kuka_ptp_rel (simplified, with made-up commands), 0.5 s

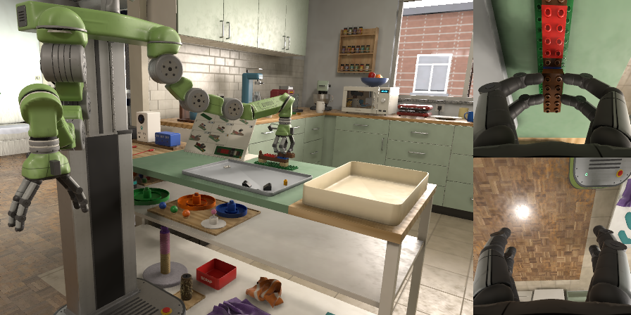R joints 36 -38 89 67 109 161 -17, 353 -394 96, 0 0 -100, 0 100 0, 126, tips 18 -74 147, 18 74 147, -18 74 147, -18 -74 147. L joints 67 45 20 36 136 125 -20, 313 747 68, 0 1 -100, -2 100 1, 26, tips 19 22 130, 18 -20 129, -18 -20 129, -18 22 129. Torso joints 666. Base. Camera 1162 -743 407, -59 78 -21, 79 61 3

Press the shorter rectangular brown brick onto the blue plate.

R: PTP_REL {A1 0.01, A2 0.01, A3 -0.18, A4 0.15, A5 0.07, A6 -0.08, A7 0.06}
L: PTP_REL {A1 -0.09, A2 -2.38, A3 1.33, A4 2.39, A5 0.04, A6 -0.23, A7 0.19}
L: GRIP(11.3)
